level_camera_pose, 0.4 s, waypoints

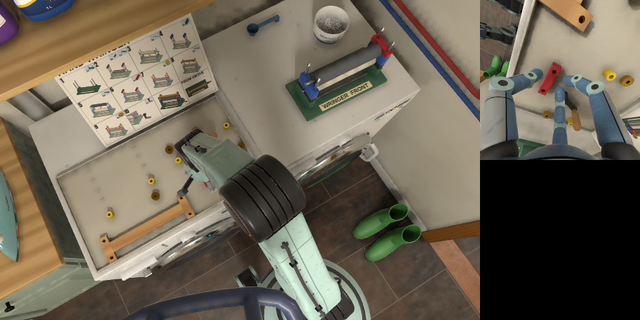R -108 1058 272, 0 100 0, -50 0 87, 28, tips 0 -39 147, 12 7 147, -12 6 146. Base. Camera 1125, 0 96 29, 100 0 0
R473764318500600500450500587028t500500500i500500500m500500500 B500500500

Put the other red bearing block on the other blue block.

R473775318500600500450500587028i500501500
